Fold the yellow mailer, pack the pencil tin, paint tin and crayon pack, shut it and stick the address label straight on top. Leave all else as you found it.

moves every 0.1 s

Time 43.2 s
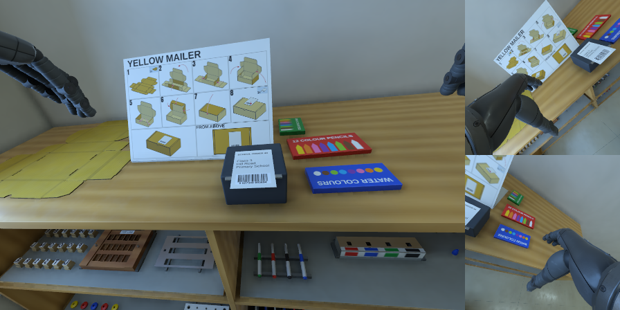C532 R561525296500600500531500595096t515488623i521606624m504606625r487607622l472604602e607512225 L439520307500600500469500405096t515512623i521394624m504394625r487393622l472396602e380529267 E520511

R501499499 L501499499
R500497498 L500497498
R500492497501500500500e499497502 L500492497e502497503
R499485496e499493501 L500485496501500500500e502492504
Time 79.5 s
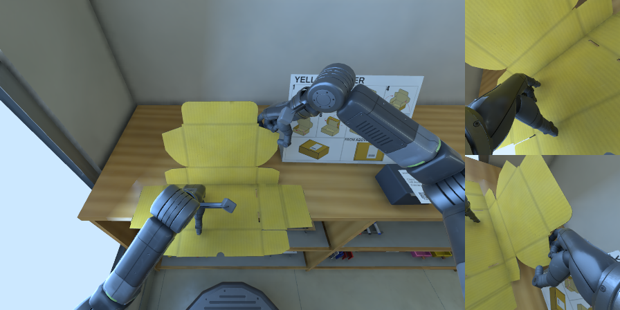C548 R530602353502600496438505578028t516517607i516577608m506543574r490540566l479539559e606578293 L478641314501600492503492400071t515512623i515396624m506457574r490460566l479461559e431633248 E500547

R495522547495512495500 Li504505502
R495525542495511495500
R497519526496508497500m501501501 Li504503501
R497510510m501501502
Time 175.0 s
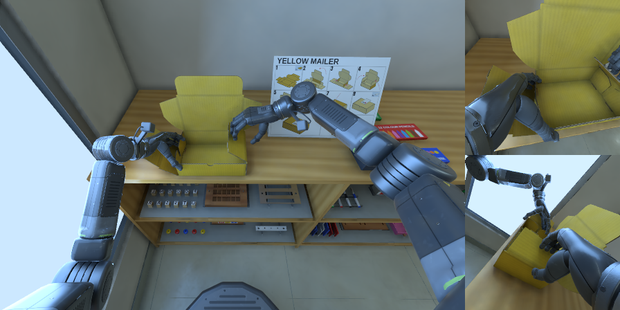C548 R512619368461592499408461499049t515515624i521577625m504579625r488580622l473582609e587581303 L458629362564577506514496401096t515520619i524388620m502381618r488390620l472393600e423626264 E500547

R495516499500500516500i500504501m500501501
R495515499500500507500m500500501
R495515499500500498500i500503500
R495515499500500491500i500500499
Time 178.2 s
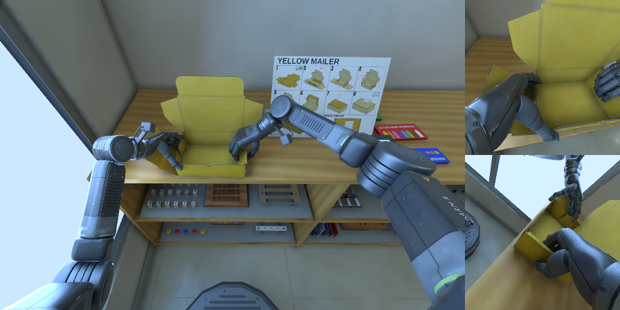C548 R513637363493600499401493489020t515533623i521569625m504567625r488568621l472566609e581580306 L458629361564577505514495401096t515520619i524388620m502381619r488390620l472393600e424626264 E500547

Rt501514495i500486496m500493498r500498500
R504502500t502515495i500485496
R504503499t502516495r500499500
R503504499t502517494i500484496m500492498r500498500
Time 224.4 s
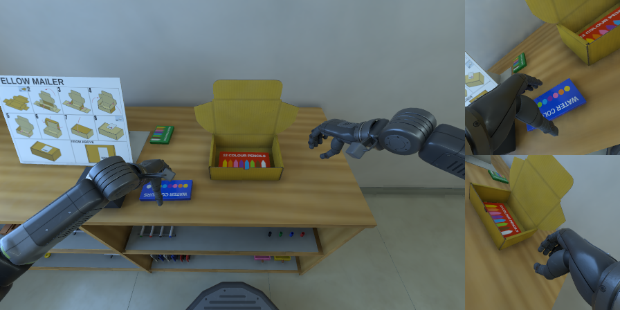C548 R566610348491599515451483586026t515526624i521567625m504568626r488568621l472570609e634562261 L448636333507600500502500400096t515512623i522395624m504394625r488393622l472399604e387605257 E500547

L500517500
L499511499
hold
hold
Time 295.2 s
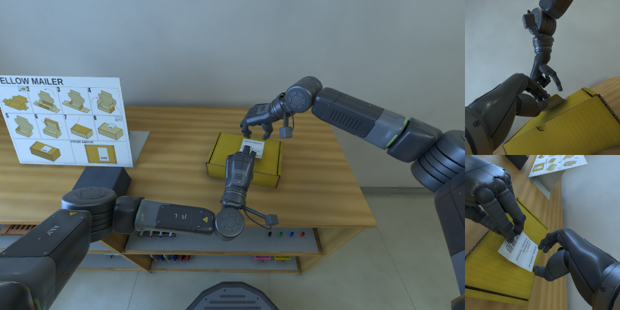C548 R521617369508597522405500531037t515521625i524573625m506573625r490540566l479539560e598569301 L515618347519547586490588454000t515455623i524447625m506446624r490457556l478459551e425603294 E500547

R494520500
R498514499501500500500
R500508499
hold
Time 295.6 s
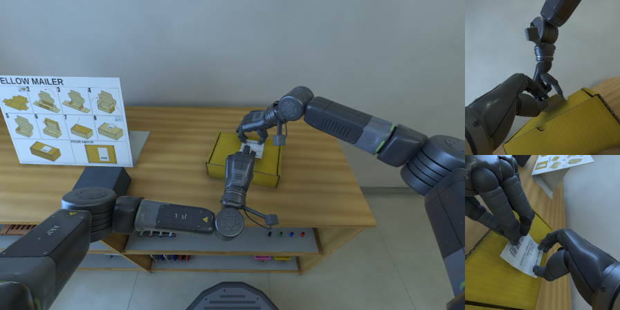C548 R519622370507597523405499531037t515521625i524572625m506573625r490540566l479539560e596572301 L515618348519547586490588454000t515455623i524447625m506446624r490457556l478459551e425603294 E500547

Ri500502501
hold
Ri500503501
Ri500504501 Lt503481492i497512495m499511494
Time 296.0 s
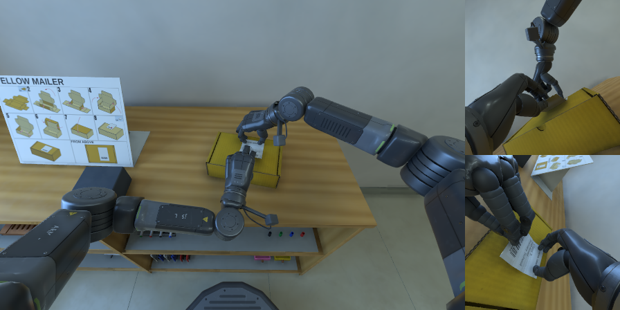C548 R519622370506597523405499530036t515521625i523571625m506573625r490540566l479539560e597572302 L515618348519547586490588454000t515455623i524447625m506446624r490457556l478459551e425603294 E500547

Lt501500500i500501500m500501500
Ri501505501 Lt500501500i500499500m500499500
L499499499t500501500i500498500m501498500
Lt500501499i500498499m500498499
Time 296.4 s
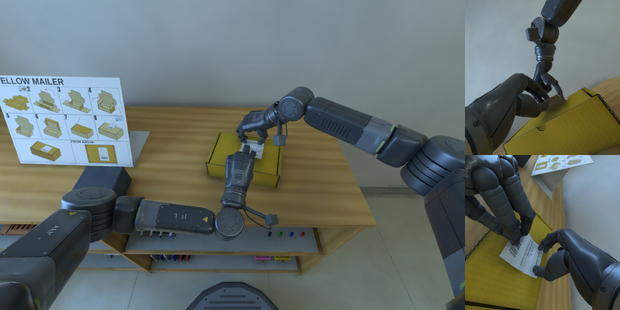C548 R519622370506597523405499530037t515521625i523572625m506573625r490540566l479539560e597572302 L515618348520547586490588454000t515458624i524445625m506445625r490457556l478459551e425603294 E500547

Ri501505501 Lt500502500i500497500m500497500
Ri501506501 Lt500511500i500492500m500492500r500501504l500500502
Lt500517500i500490500m501489500l500501503
Lt501517499m501493500r500502507l501502506
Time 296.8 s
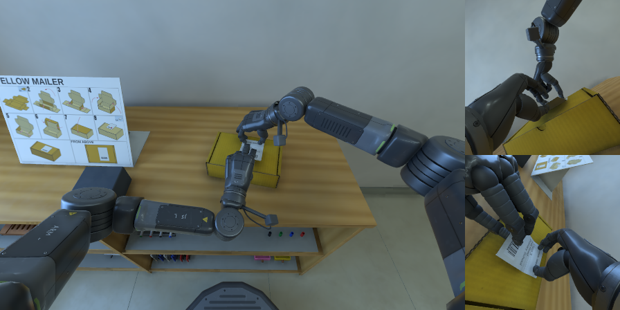C548 R519622370506597523405499531037t515521625i524572625m506573625r490540566l479539560e596572302 L515618348519547586490588454016t515468624i524438625m506437625r490458559l478459553e425603294 E500547

Lt501512500
Ri500506501 Lt500507500m500500501r500499503l500500503
Ri500507501 Lt500503500r500500502l500500502
Lt500501500r500500502l500500502
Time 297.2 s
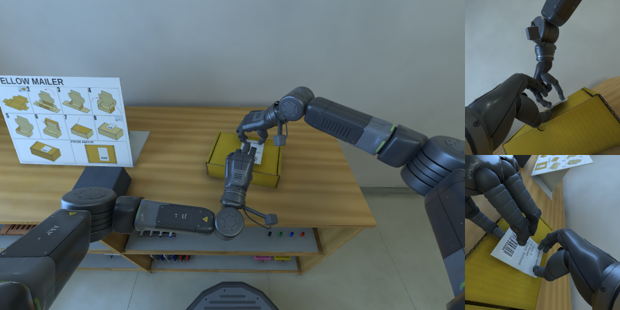C548 R519622370506597523405499530037t515521625i524572625m506573625r490540566l479539560e596572301 L515618348519547586490588454030t515479624i524434625m506434625r490459564l478460558e425602294 E500547

Lt500499501
Lt500497501r500501501
Ri501507501 Lt500496501r500501501
Lt500496500
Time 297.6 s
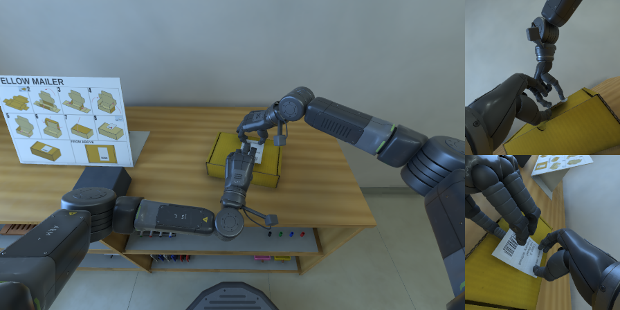C548 R519622370506597523405499530037t515521625i523572625m506573625r490540566l479539560e597572302 L515618348519547586490588454028t515477625i524434625m506434625r490460566l479461559e425603294 E500547

Ri501508501 Lt501496500
hold
Lt501497500
hold
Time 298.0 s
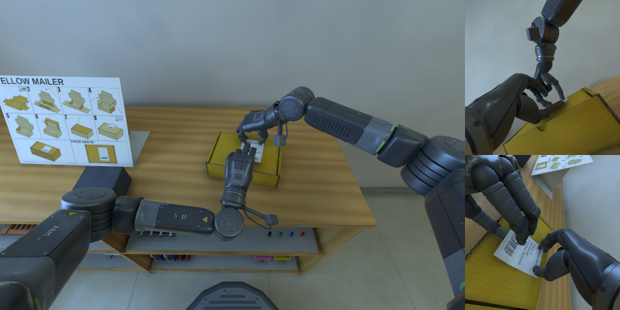C548 R520622370506597523405499531037t515521625i524573625m506573625r490540566l479539560e597572302 L515618348519547586490588454024t515473625i524434625m506434625r490460566l479461559e425603294 E500547

L499499499
L499499498
Ri501508501 L499499495
R500504500 L497498490e498499500
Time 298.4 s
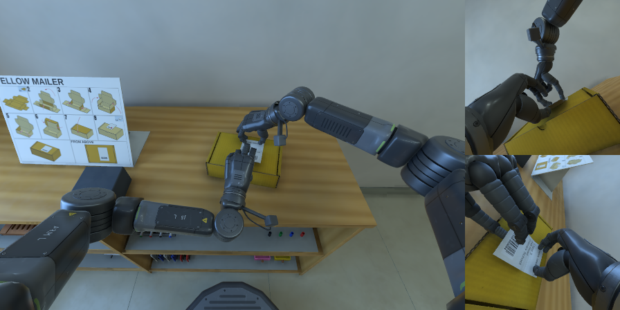C548 R519622370506597523405499530038t515521625i524574625m506573625r490540566l479539560e596572301 L515618347519547586490588454023t515472625i524434625m506434625r490460566l479461559e425603294 E500547

L495495480t500500499
L490493475
R501505498 L484492476
Ri500502501 L471492486e472493493
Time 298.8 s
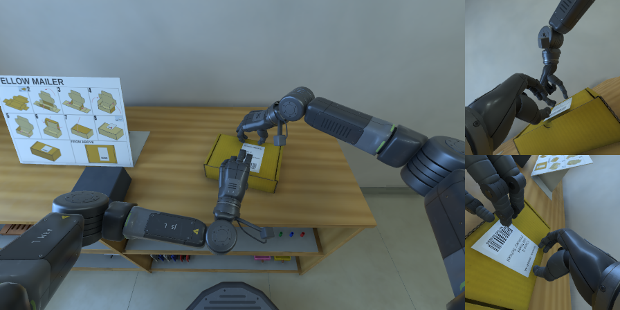C548 R519622370506597524405499530040t515521625i524578626m506573625r490540566l479539560e597573302 L510616339520547586490588454023t515472624i524434625m506434625r490460566l479461559e421603292 E500547

Ri500501500 L458491498e459484492
R500502497i500499500 L448490505t500501501e451477489
R498496491i500498500 L445491507e448475484
R496494480i501497500 L446491506e451474480
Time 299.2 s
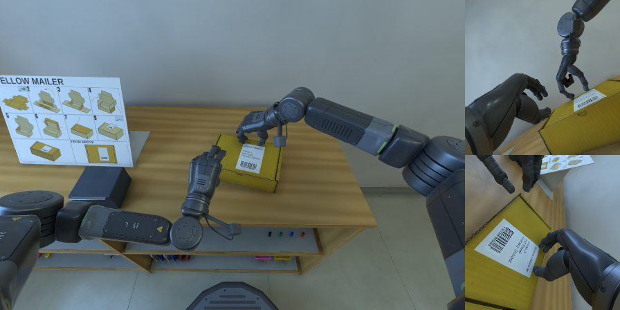C548 R519622368507597523405500531039t515521625i524577626m506573625r490540566l479539560e597572301 L490613340520547586490588454024t515473625i524434625m506434625r490460566l479461559e403595287 E500547

R494494469i501497500 L446490505e452472476
R495499470i500497500 L446489505e455470473
R497507482 L446490505e458470469
R498506492 L458492504e469476474
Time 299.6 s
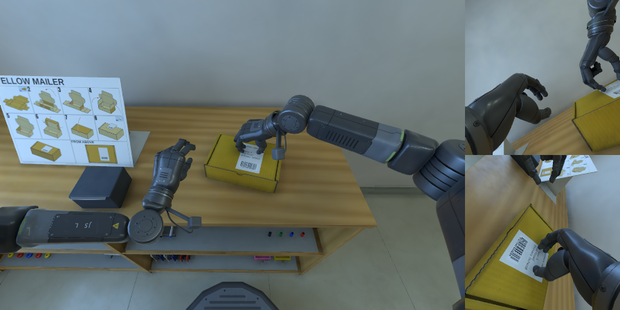C548 R517623359507597524405500531038t515521625i524573626m506573625r490540566l479539560e601572299 L468609343519547586490588454024t515473625i524434625m506434625r490460566l479461559e385584277 E500547

R498497491 L478496502
R497493481 L495498501
R495494471
R495500472
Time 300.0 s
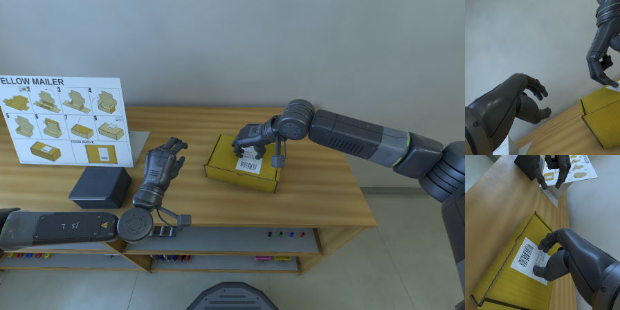C548 R515621351507597523405500531038t515521625i524573626m506573625r490540566l479539560e603572297 L465609343520547586490588454024t515473625i524434625m506434625r490460566l479461559e381581273 E500547

R497507482
R500508499
R503505513
R506503520i500501500
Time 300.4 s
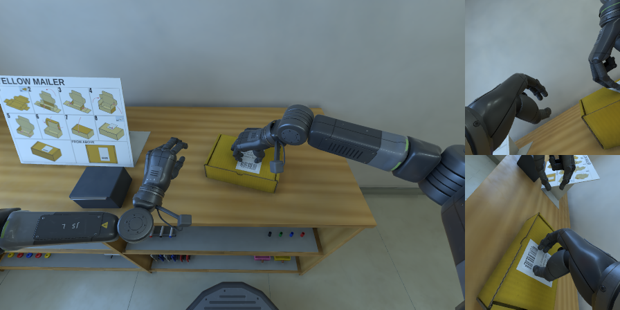C548 R515623351507597523405500531037t515521625i524572626m506573625r490540566l479539560e604574297 L465609343520547586490588454024t515473625i524434625m506434625r490460566l479461559e381581274 E500547

R507503524
R507503525
R507503524i500502500e493496506
R507503524i500503500
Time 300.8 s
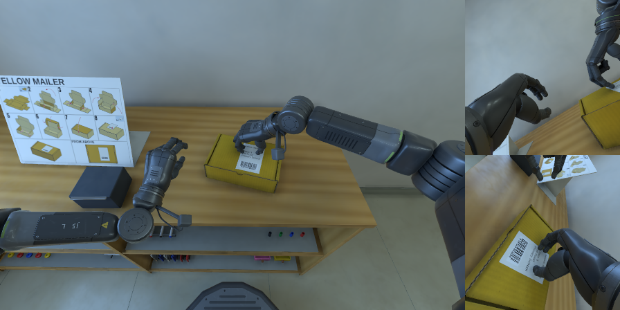C548 R517623360507597523405499530037t515521625i524572625m506573625r490540566l479539560e601573299 L465609343520547586490588454024t515473625i524434625m506434625r490460566l479461559e381581274 E500547

R508503524
R508503524
R507504524i499503501
R507497519
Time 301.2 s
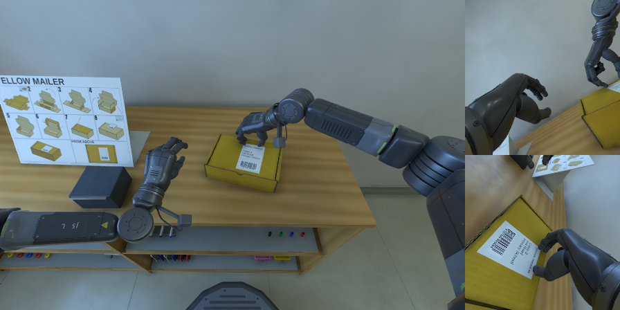C548 R519622369506597523405499530038t515521625i524573625m506573625r490540566l479539560e598572302 L465608343520547586490588454024t515473625i524434625m506434625r490460566l479461559e381581274 E500547

R505485510
R506477500500503500500
R510476492500507502500i500499500
R518483484500511503500i501498500
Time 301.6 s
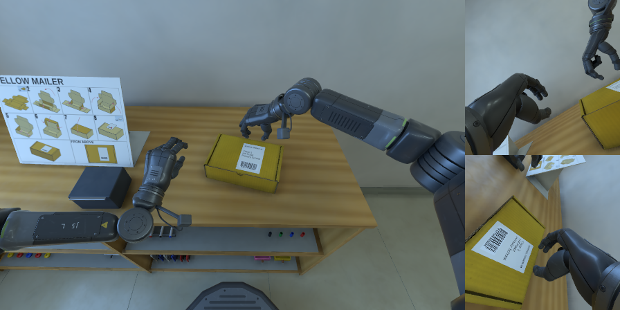C548 R522616369507597522406499535039t515521625i523575626m506573625r490540566l479539560e599569300 L465609343520547586490588454024t515473625i524434625m506434625r490460566l479461559e381581273 E500547

R524489479500514505500
R528495476499516506500
R528497475499517506500e532497474
R528497476499518506500
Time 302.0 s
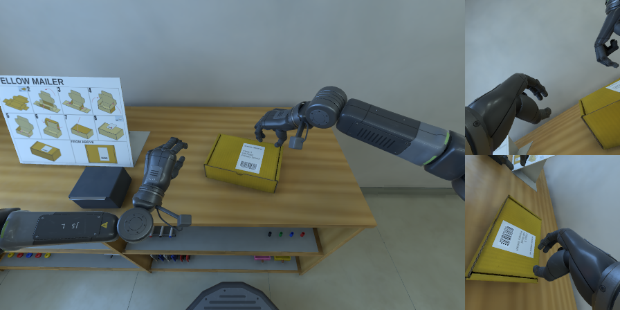C548 R533613360504598520418492556038t515521625i524574626m506573625r490540566l479539560e612568292 L465608343520547586490588454024t515473625i524434625m506434625r490460566l479461559e381581273 E500547

R527497475499517505500
R528497475498517506500
R528496475499517506500
R528496475499518506500
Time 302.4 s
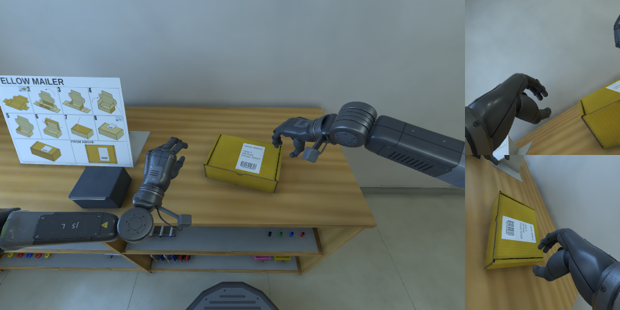C548 R544612350501598519435486574038t515521625i524574626m506573625r490540566l479539560e623568280 L465608343520547586490588454024t515473625i524434625m506434625r490460566l479461559e381581273 E500547

R527496475499518505500
R527497476498517505500
R528497476498517506500
R528497475499517506500
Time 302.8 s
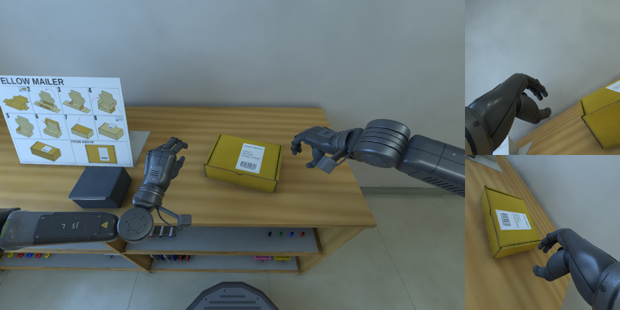C548 R555611340497598517456483588038t515521625i524574626m506573625r490540566l479539560e631567267 L465608343520547586490588454024t515473625i524434625m506434625r490460566l479461559e381581273 E500547

R528497475499518506500
R521497480499514504500
R511498490499507502500
hold
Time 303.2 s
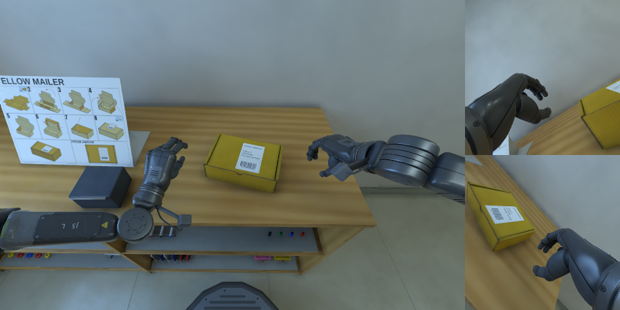C548 R562610334495598517471482594038t515521625i524574626m506573625r490540566l479539560e635564256 L465608343519547586490588454024t515473625i524434625m506434625r490460566l479461559e381581274 E500547

hold
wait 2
R500499500
L501500500
hold
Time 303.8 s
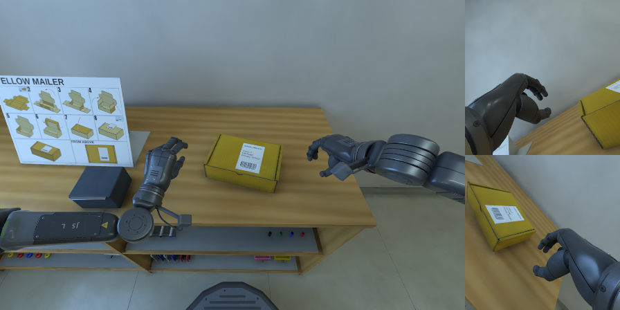C548 R562610334495598517471483594038t515521625i524574626m506573625r490540566l479539560e635564256 L465608343519547586490588454024t515473625i524434625m506434625r490460566l479461559e381581274 E500547

R500500500
hold
hold
R486500503500493497500
R471501505501486495500
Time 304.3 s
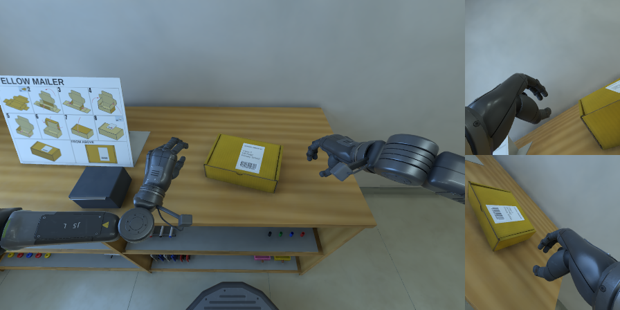C548 R562611334495598517470483594038t515521625i524574626m506573625r490540566l479539560e635565257 L466609343519547586490588454024t515473625i524434625m506434625r490460566l479461559e381581274 E500547

R462502507501481494500e486507533
R461502507501481493500
R462501506501481493500
R462502505501481493500
